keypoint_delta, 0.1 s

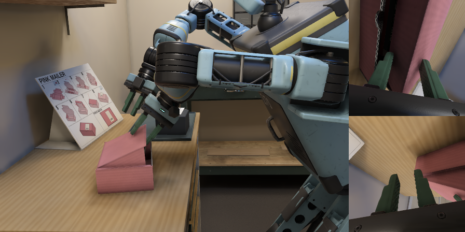R -169 311 1289, -47 80 -37, 85 31 -42, 24. L -118 352 1124, -65 76 -5, -76 -65 -5, 42. Base. Camera 457, -1 25 97, 100 4 0

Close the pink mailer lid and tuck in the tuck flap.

R490496505506503496508504502 L504512500500497501491493500 B500500500
